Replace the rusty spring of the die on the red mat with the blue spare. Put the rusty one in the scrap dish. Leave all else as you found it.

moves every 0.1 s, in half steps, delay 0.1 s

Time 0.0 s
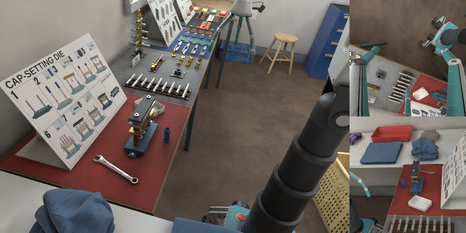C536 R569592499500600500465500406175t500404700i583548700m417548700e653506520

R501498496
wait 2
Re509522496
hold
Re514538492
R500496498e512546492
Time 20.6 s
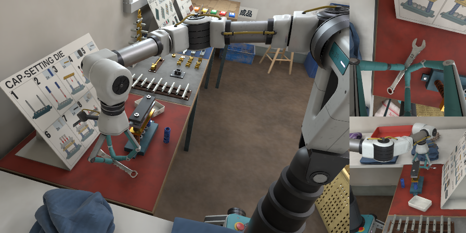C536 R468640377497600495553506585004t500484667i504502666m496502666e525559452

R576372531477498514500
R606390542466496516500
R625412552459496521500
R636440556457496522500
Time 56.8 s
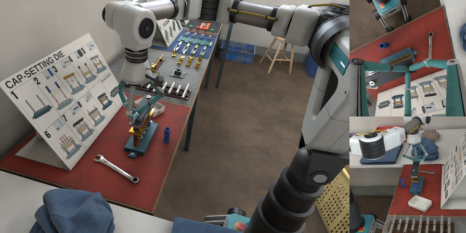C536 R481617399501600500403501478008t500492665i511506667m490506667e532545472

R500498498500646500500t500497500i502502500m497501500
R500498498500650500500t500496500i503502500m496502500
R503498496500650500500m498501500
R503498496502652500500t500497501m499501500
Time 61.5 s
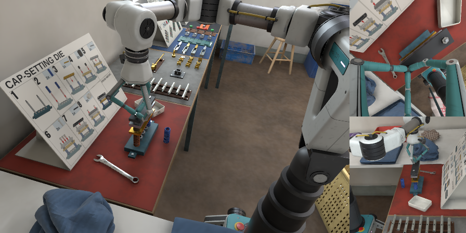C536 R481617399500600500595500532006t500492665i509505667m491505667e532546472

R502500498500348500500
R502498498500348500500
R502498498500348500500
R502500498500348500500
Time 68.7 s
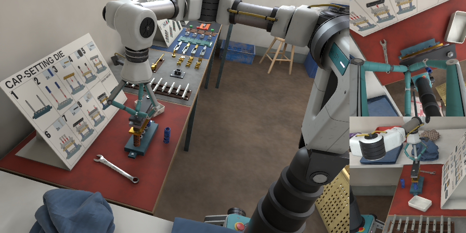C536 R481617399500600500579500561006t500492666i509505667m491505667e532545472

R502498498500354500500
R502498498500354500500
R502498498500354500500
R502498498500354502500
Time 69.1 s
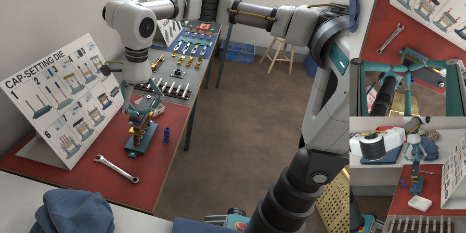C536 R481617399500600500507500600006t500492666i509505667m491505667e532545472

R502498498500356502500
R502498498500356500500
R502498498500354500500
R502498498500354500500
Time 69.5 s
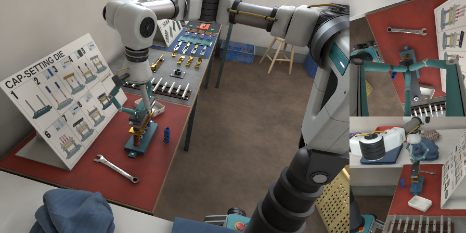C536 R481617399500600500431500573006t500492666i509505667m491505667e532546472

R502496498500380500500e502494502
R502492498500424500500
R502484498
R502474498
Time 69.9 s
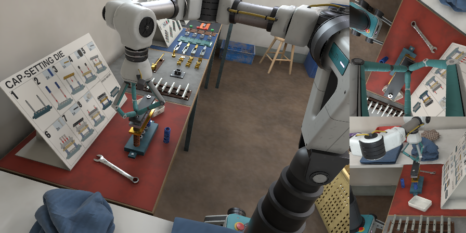C536 R481616399500600500402500518006t500492666i509505667m491505667e532544472

R500474498t500503499i495499498m504497498
hold
hold
R503496496
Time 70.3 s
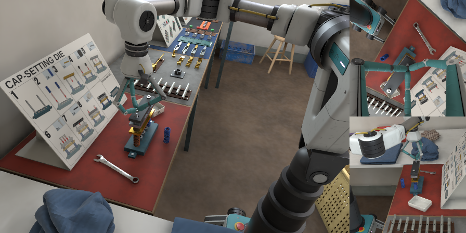C536 R481613399500600500401500516006t500492666i509505667m491505667e532543472

hold
hold
R503490486500510500500
R504486468500522500500
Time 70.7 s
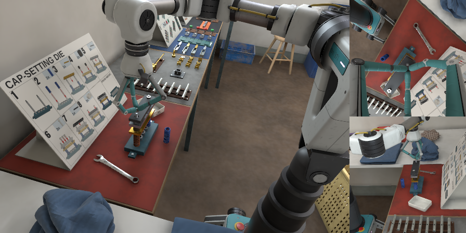C536 R481613399500600500401500517006t500492666i509505667m491505667e532543472

R507502430500550500500
R509528398500576500500
R511564378502592500500
R512590374500596500500t500504498m505496497
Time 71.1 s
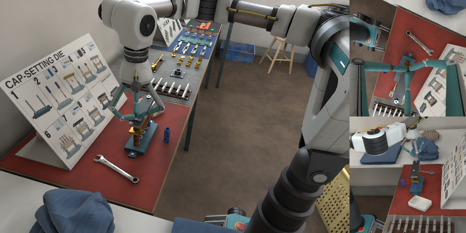C536 R482616385500600500414501551006t500492666i509505667m491505667e527544462

R515610379500592500500t500504497i494498497m506495496
R514618385500588502500t500505497
R513620390500584502500
R511614398500578502500
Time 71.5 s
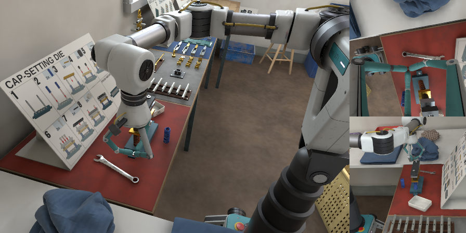C536 R484638364501600500456500590006t500492666i509505667m491505667e522555446

R511596421500562502500
R508576445500542502500
R506552471500522502500
R503534486
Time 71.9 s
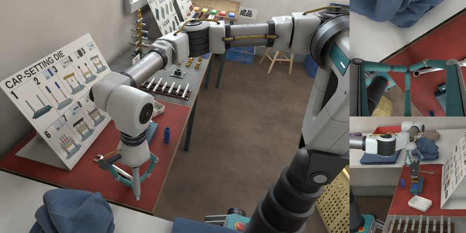C536 R485650355500600500478500597006t500492666i509505667m491505667e521563435

R501518496
hold
hold
hold
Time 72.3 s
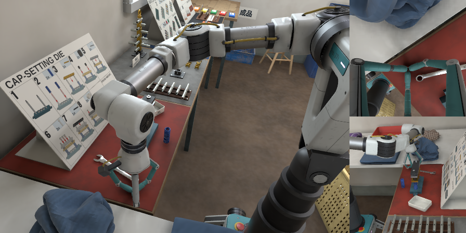C536 R485652355500600500479500598006t500492666i509505667m491505667e521565435

Rt500504498i495498498m505496497
Rt500501499i498499499m502499499
Rt500499500i501500500m499500500
Rt500498500i501501500m499501500
Rt500498500i502501500m498501500
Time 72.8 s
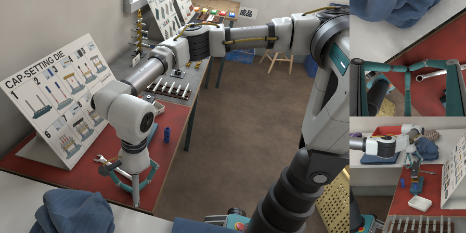C536 R485652355500600500479500598008t500491666i510505667m490505667e521565435

Rt500494500i505503500m495503500
Rt500492501i506503500m495503500
hold
Rm498501500
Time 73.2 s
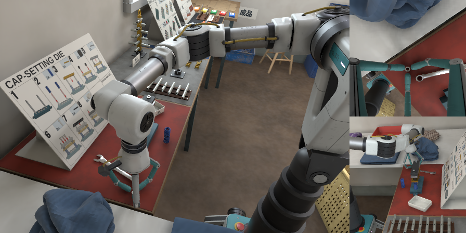C536 R485652355500600500479500598022t500483667i515508667m485509667e521565435

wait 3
R500496498
R502484498
R502466502500506500500
R502442521500528500500
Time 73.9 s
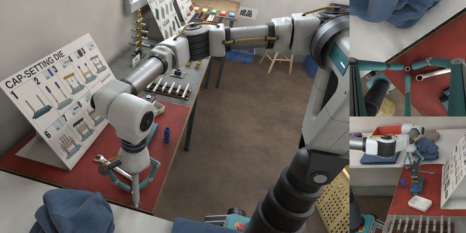C536 R485650355500600500479500598023t500482667i516509667m484509667e521564436

R502420545500554500500
R503402570500582500500
R506390589500602500500
R506384599500612500500
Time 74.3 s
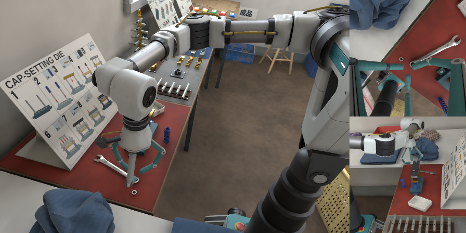C536 R485636365499600499519501598023t500482667i516509667m484509667e522557446

R505384603502618498500
R505394605500622498500
R505410605500626498500
R506434607500628498500
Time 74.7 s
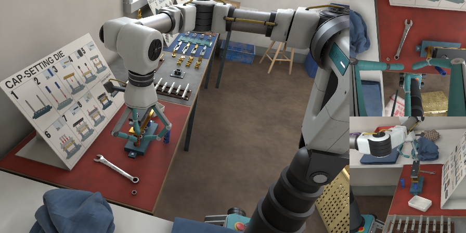C536 R486616385499600499583501556023t500482667i516509667m484509667e527549462

R506456609500628498500
R506476609502630498500
R506488609502630498500
R506496609500630498500
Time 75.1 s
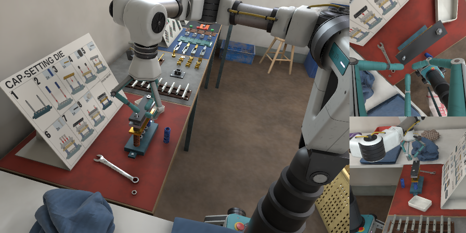C536 R487612401499600500600501494023t500482667i516509667m484509667e535547476

R504498609500628498500
R505500605500622498500
R504500596502612498500
R505504572502586498500e542498545
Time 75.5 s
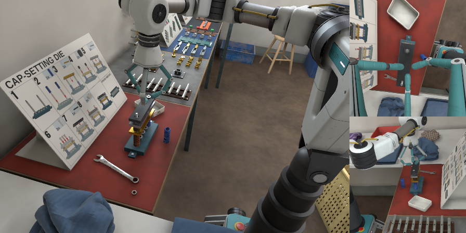C536 R487613419500600500572500430023t500482667i516509667m484509667e544547487

R504508545502556500500
R502508521500530500500
R502506509500516500500
hold
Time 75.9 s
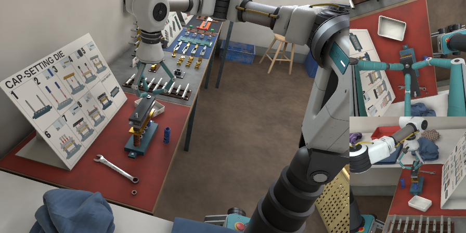C536 R488614425500600500551500414023t500482667i516509667m484509667e548547491

R502500500
hold
R500500498
hold
hold
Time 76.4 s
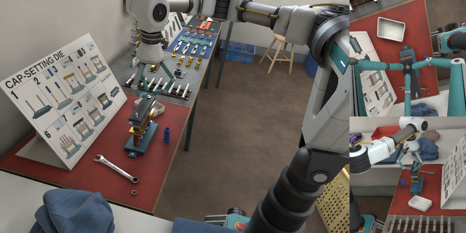C536 R488614426500600500550500413023t500482667i516509667m484509667e548547491

hold
R502504498t500501500i498499500m502499500
R502512498502496500500t500502499i497499499m503499499
R502518498502494500500t500501500i498500500m501499500
R500518498t500502500i498499499m502499499
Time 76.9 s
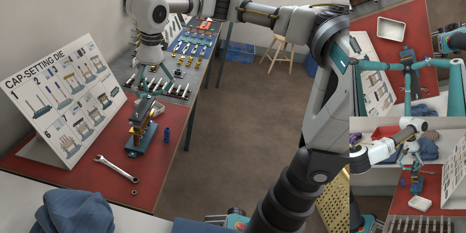C536 R488616426500600500551500414019t500484666i514508667m486508667e548548491

R501512496500496500500t500500501i500500501m499500501
hold
hold
R502498498
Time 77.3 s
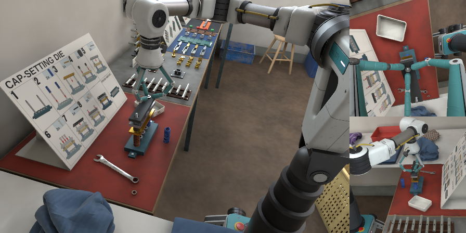C536 R488618426500600500553500415019t500484667i514508667m486508668e548549491

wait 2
Rt500505500i496497500m505498500
hold
Rt500505500i496498500m505498500
Rt500505500i496498500m505497500
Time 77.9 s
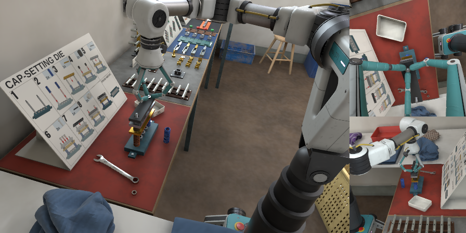C536 R488618426500600500553500415009t500490668i510505668m490506669e548549491

Rt500501500i499500500m501499499
Rt500502498i496498497m504497497
Rt500504496i494496495m507496495
Rt500505496i493496495
R500498498500476500500t500502499i496498498m505498497
R500498498500432500500m505497497
R500498498500392500500t500501500i495497498
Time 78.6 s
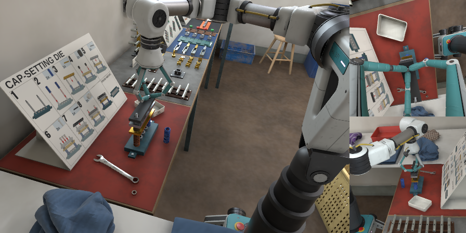C536 R488618426500600500569500428007t500492665i509505667m491505667e548549491

R500498498500368502500t500502499i494497497m506496496
R500498498500360502500t500503499m507496496
R500498498500358500500t500503498i493496496
R500498498500358500500
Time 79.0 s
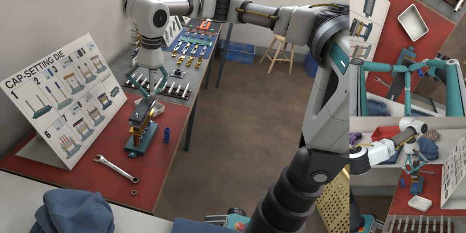C536 R488618426499600500599501489007t500492665i509505667m491505667e548549491

R500498498500358500500
R500498498500358500500e503494505
R502498498500358500500
R500498498500358500500
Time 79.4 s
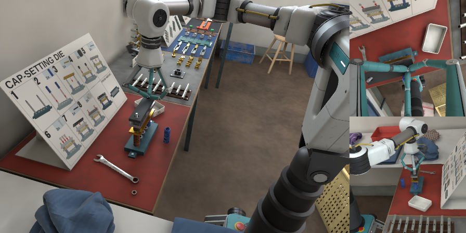C536 R488618426500600500576500565007t500492665i509504667m491505667e548548491

R500498498500358500500
R500498498500358500500
R502498498500358500500
R502498498500358500500
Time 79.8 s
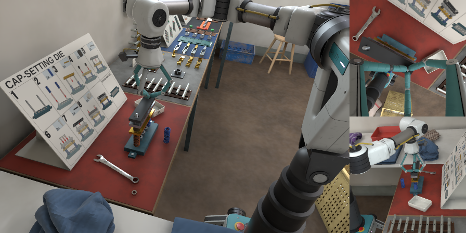C536 R488618426500600500505500600007t500491665i509504667m491505667e548548491

R502498498500358500500e504494503
R502498498500358500500
R502498498500358500500
R502498498500358500500
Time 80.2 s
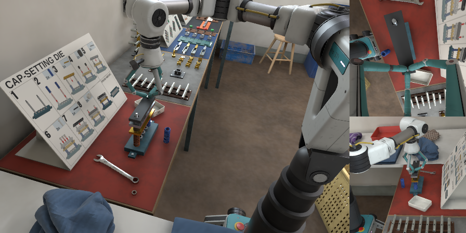C536 R488618426500600500431500572007t500491665i509504667m491505667e548547491

R502498498500358500500
R502498498500358500500
R502498498500358500500
R502498498500382500500
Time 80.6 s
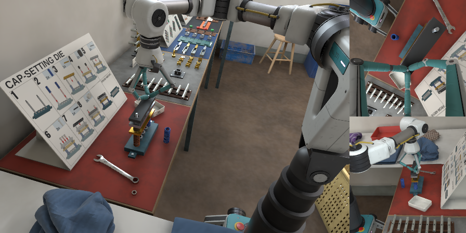C536 R488618426501600500400501499007t500491665i509504667m491505667e548547491

R502498498500426500500
hold
hold
hold
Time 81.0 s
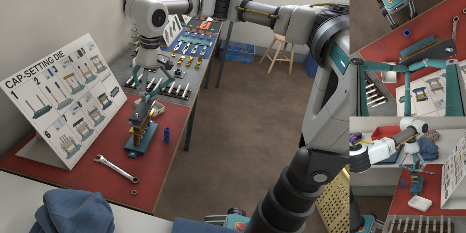C536 R488618426501600500406501467007t500491665i509504667m491505667e548547491

hold
R502498500500504500500i495498497m505497497
R502498500500516500500t500501499i498499499m502499499
R502498500500556500500t500499500i501500500m499500500
R502498500500600500500t500498500i501501500m498500500e502498502
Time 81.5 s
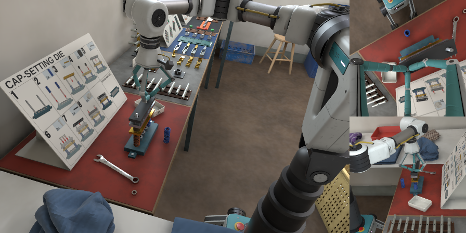C536 R488618426501600500404501471007t500492665i510505667m491505667e548547491

R502500498500632500500t500497500i501501500m497501500
R500498498500646502500t500497500i501502500m497502500
R500498498500650502500t500497500i502502500m497502500
R502498498500650500500i503502500
